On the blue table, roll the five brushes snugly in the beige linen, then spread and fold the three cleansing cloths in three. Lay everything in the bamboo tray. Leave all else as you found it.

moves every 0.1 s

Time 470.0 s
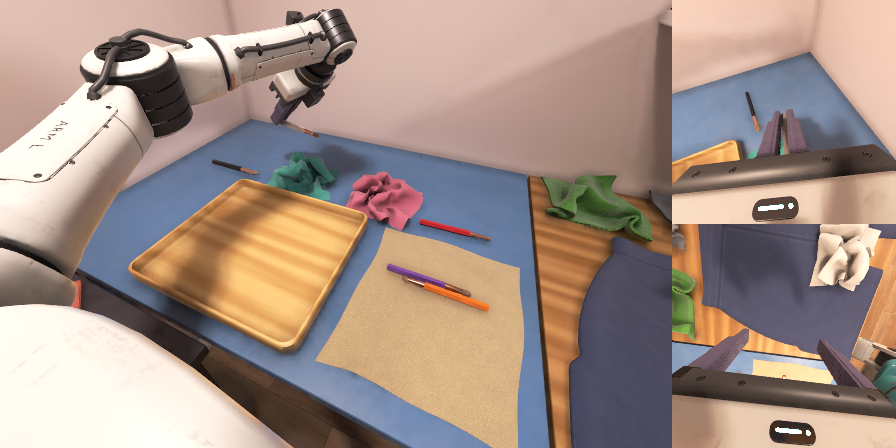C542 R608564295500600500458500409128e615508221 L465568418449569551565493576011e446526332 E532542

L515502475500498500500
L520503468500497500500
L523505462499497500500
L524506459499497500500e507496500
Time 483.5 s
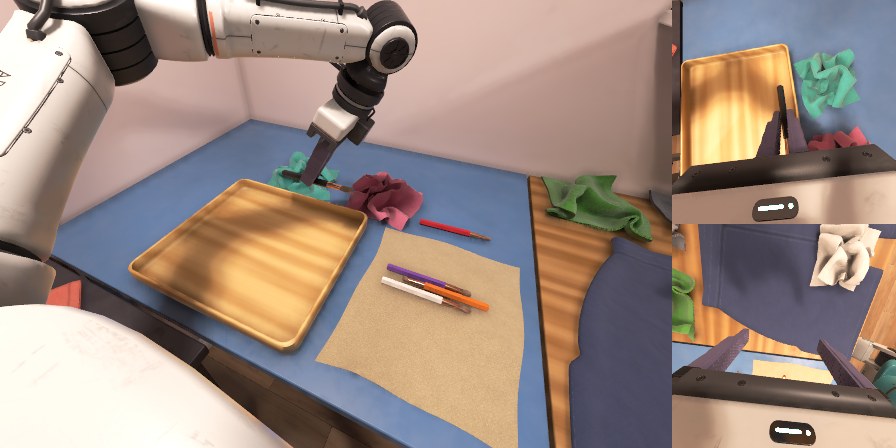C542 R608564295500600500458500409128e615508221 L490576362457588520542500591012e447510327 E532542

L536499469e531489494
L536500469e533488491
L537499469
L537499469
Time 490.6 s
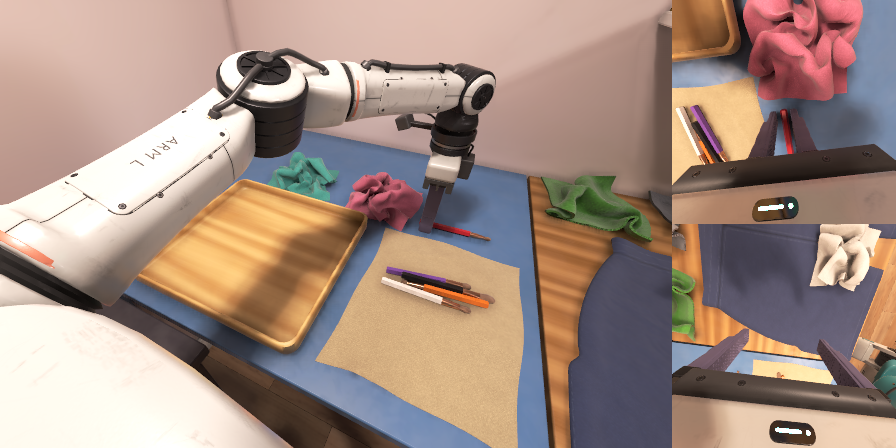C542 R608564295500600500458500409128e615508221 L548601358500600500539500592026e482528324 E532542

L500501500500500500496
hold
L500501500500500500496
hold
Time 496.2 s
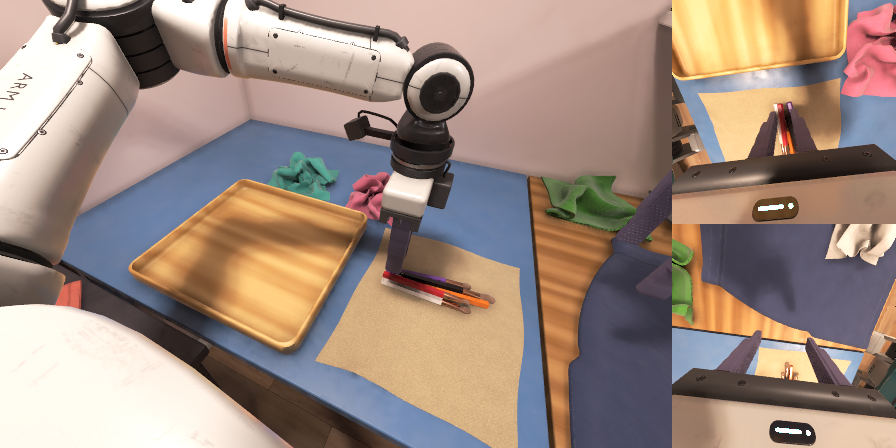C542 R595571307500600499458500409074e609510233 L526589324500600500540500592026e451511328 E532542

R479516519e488503519 L508499513500501500500
R478516520500500500490 L509502515500501500503
R478517519 L510504516
R479518519501500501490 L511504517
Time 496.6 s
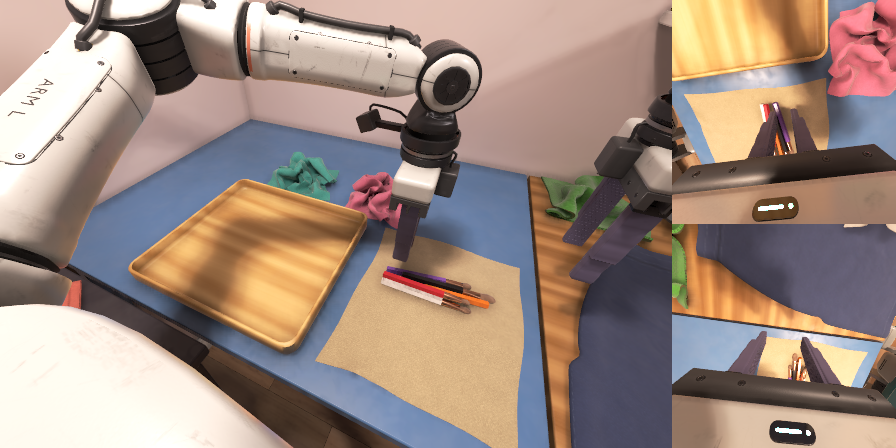C542 R585578315500600499458500409055e603513242 L530590331500600499541501591026e455512328 E532542

R479518519 L511504517
R478518519501500500490 L511503517501501500505
R478518519e482507519 L510503518
R479517519500499500490 L510504517
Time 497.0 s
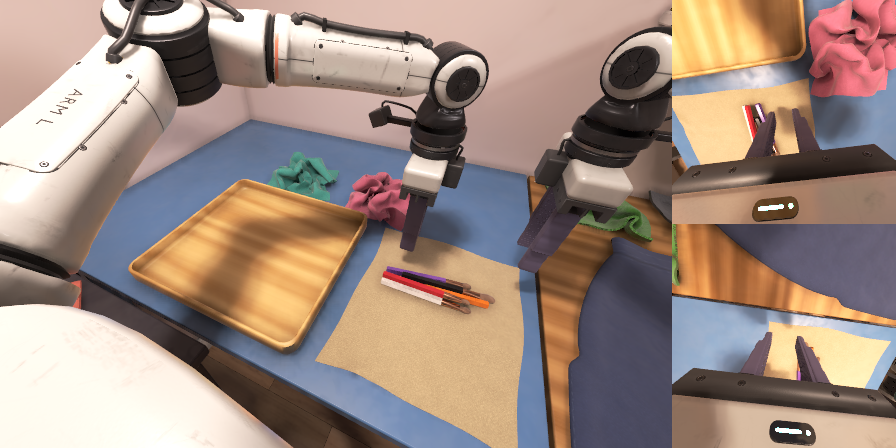C542 R575586324500600500458500409035e596517250 L535591338500600500542500591031e460515328 E532542

R480516518 L510504516
R482515516 L509503514e511502498
R486512512 L507502511
R491508508 L505501507
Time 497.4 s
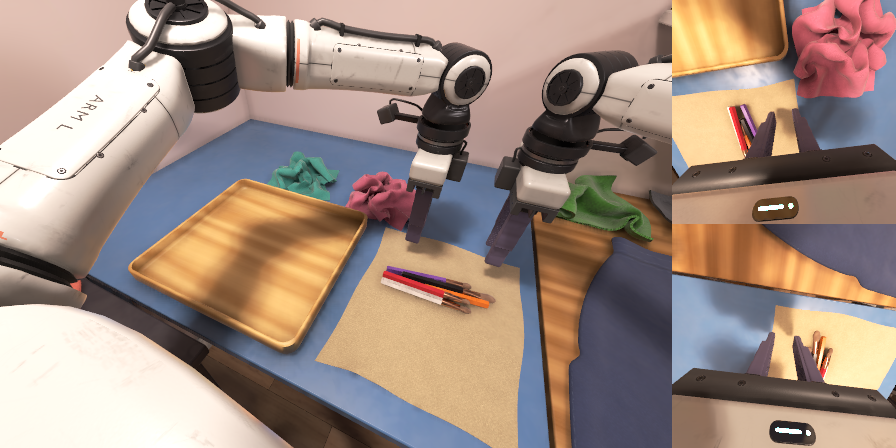C542 R568592330500600499458499409034e588522257 L538593344500600500542500591031e465517328 E532542

R496504504 L502501504
R498501502501500500497
hold
hold
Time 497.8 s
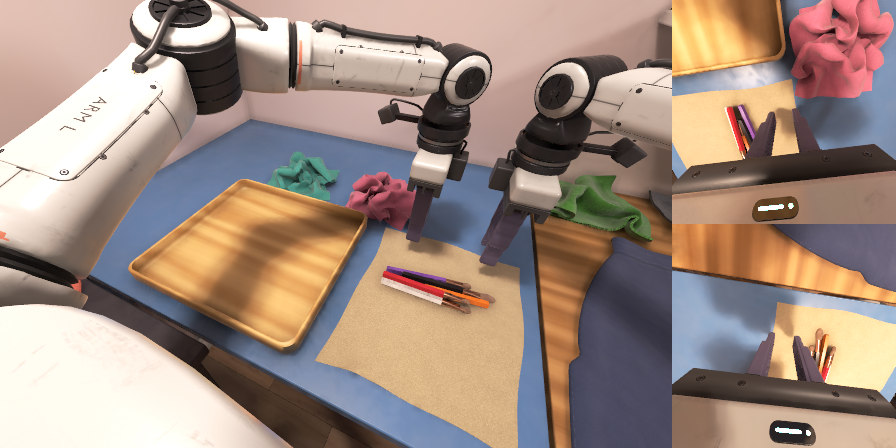C542 R567593331500600500458500409033e587522258 L538593345500600500542500591031e466517328 E532542

hold
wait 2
R500502499 L500501500
R500504500 L500504500
R500506500 L500507500
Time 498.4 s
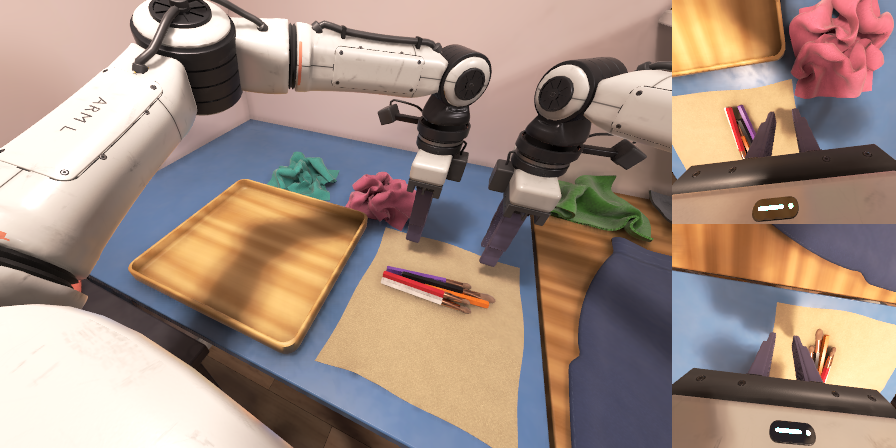C542 R567593331500600500458500409031e587523258 L538593345500600500542500591031e466518328 E532542

R500508500 L500509500
R501510500 L500510500
R500511500 L500510500
R500511500 L500510500
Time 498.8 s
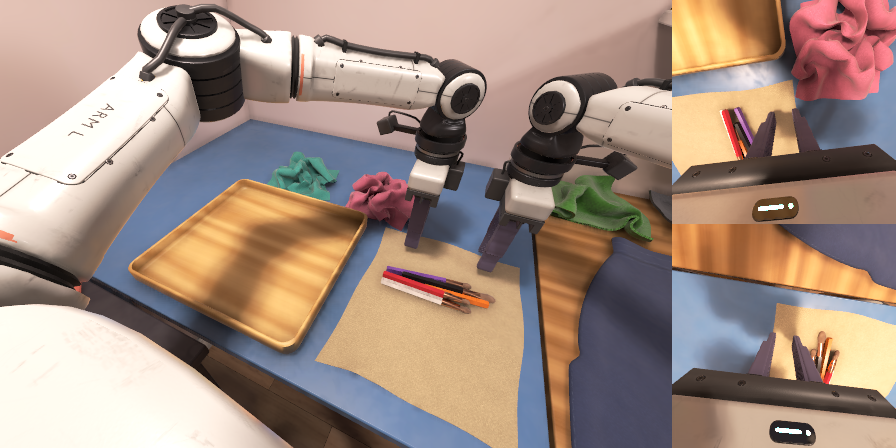C542 R567598331500600500458500409031e588525258 L538598345500600500542500591031e466520328 E532542

R500509500 L500509500
R500507500 L500507500
R500505500e499499501 L500505500
hold
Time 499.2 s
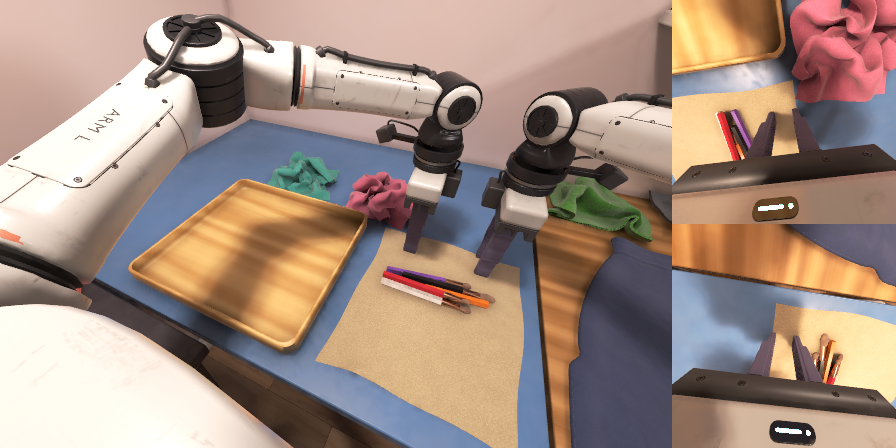C542 R567601331500600500458500409031e588526259 L538601345500600500542500591031e466521329 E532542

hold
hold
R500501500500500500495 L500502500499500500495
hold
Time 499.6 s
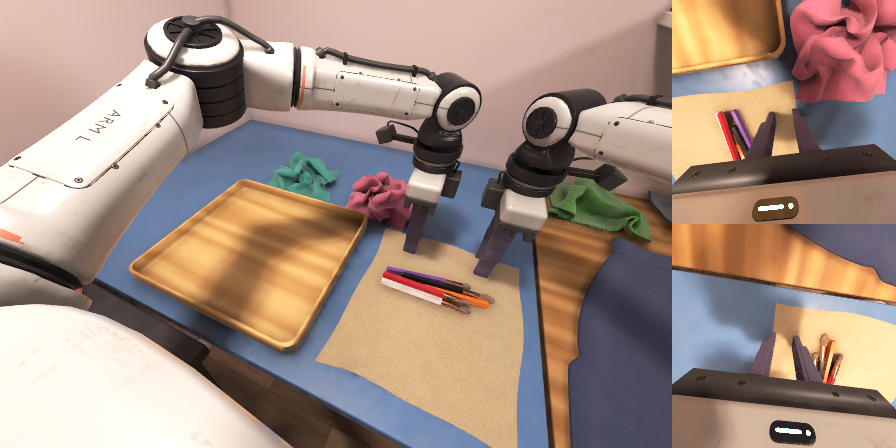C542 R567601331500600501458500409031e588526259 L538601345500600500542500591031e466521329 E532542

hold
hold
hold
L500502500
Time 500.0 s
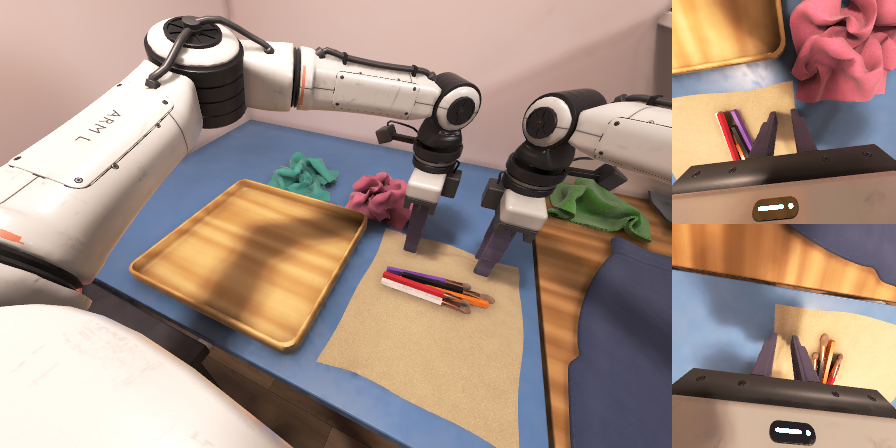C542 R567601331500600501458500409026e588526259 L539601345500600500542500591026e466521329 E532542

R500501500499500500495 L500502500500500500495
hold
hold
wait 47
R500501500500500500495 L500502500500500500495
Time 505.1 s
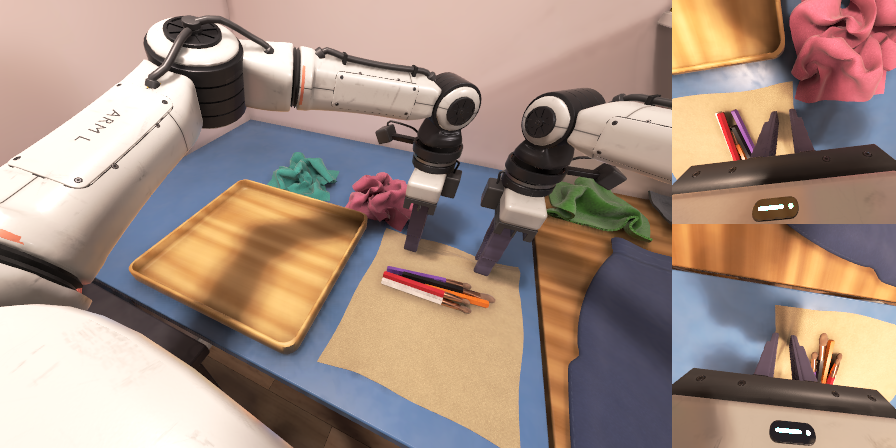C542 R567601331500600500458500409021e587526259 L539601345500600500542500591021e466521329 E532542

hold
hold
hold
hold
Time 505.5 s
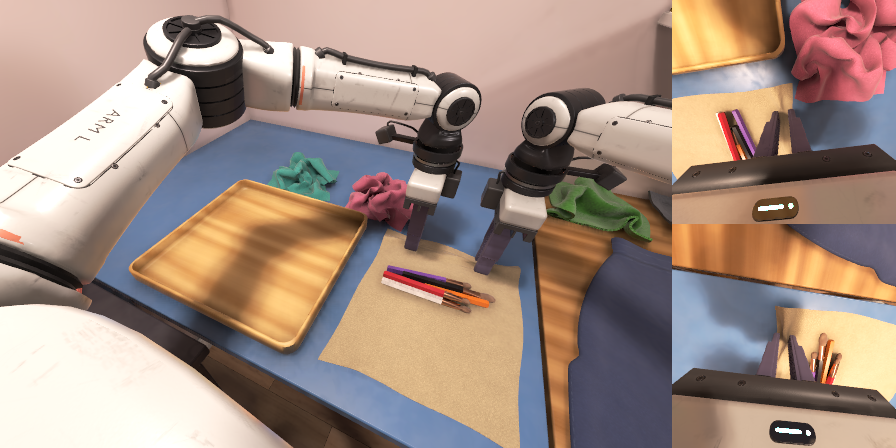C542 R567601331500600500458500409016e587526259 L539601345501600501542499591017e466521329 E532542

hold
R500501500500500500495 L500502500499500501495
hold
R501501500500500500497 L500502500500500500497
